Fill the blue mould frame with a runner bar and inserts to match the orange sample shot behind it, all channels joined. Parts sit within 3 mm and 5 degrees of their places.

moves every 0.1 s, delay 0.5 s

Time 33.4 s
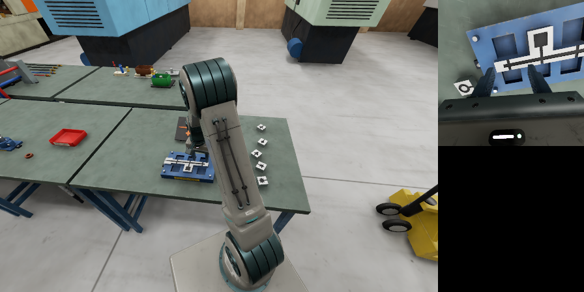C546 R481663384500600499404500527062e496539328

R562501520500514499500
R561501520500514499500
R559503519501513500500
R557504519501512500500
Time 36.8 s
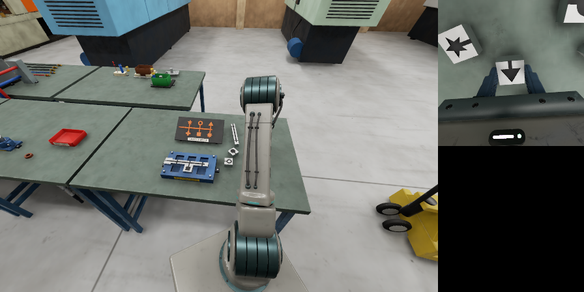C546 R554675407500600500433500575044e528554350

R438492489500483500500
R438497488500483500500
R437498489500483500500
R438499488500483500500
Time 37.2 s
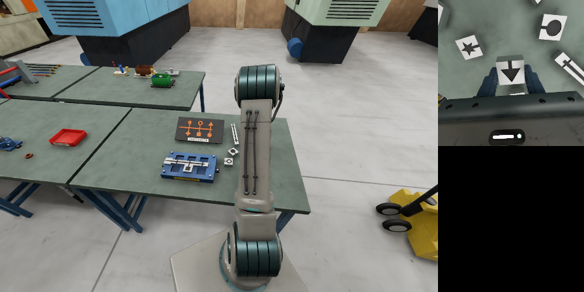C546 R543661405500600500426500567044e523546343

R438501488500483500500
R441502489500483500500
R444504490500485501500
R455508492500488501500
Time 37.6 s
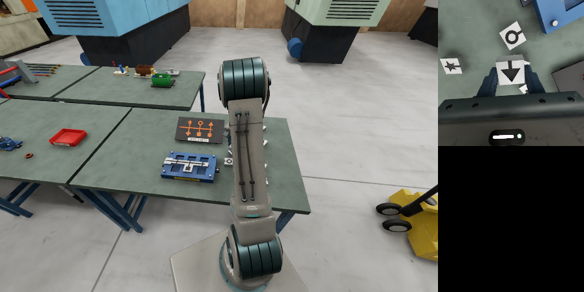C546 R518658400500600501412500547044e513540336

R468511493500491500500
R483512496500495500500
R493511499
R500506500
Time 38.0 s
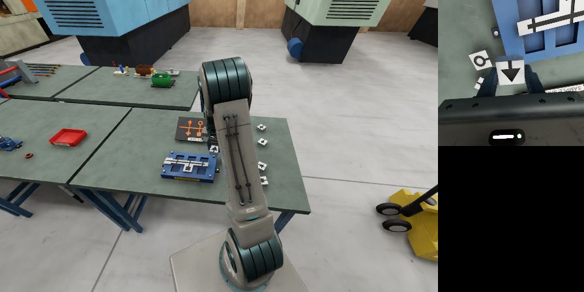C546 R493659396500600501403500524044e504539332

R501501500
hold
hold
R501503499
